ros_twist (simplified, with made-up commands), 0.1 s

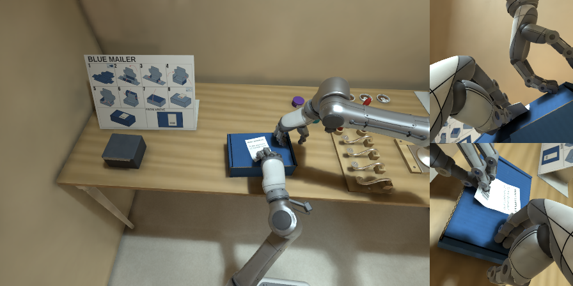R 638 79 97, 1 -26 -97, 14 96 -26, 39, tips 14 23 135, 25 78 136, 6 78 135, -12 79 132. L 562 173 103, 80 18 -57, -56 -13 -82, 0, tips 17 -43 134, 23 -55 135, 6 -54 135, -11 -50 131. Base. Camera 139 299 743, 58 7 -81, 10 -99 -1

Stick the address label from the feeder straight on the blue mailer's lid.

right_twist: {linear: {x: -0.005, y: 0.002, z: -0.005}, angular: {x: 0.00, y: 0.00, z: 0.00}}
right_gripper: {position: 0.039}
right_thumb: {thumb_x: 0.000, thumb_y: 0.000, thumb_z: 0.000}
right_index: {index_x: 0.000, index_y: 0.000, index_z: 0.000}
right_middle: {middle_x: 0.000, middle_y: 0.000, middle_z: 0.000}
right_ring: {ring_x: 0.000, ring_y: 0.000, ring_z: 0.000}
left_twist: {linear: {x: 0.029, y: 0.017, z: 0.050}, angular: {x: 0.03, y: 0.12, z: -0.01}}
left_gripper: {position: 0.000}
left_thumb: {thumb_x: 0.000, thumb_y: 0.000, thumb_z: 0.000}
left_index: {index_x: 0.000, index_y: 0.000, index_z: 0.000}
left_middle: {middle_x: 0.000, middle_y: 0.000, middle_z: 0.000}
left_ring: {ring_x: 0.000, ring_y: 0.000, ring_z: 0.000}
cmd_vel: {linear: {x: 0.000, y: 0.000}, angular: {z: 0.00}}
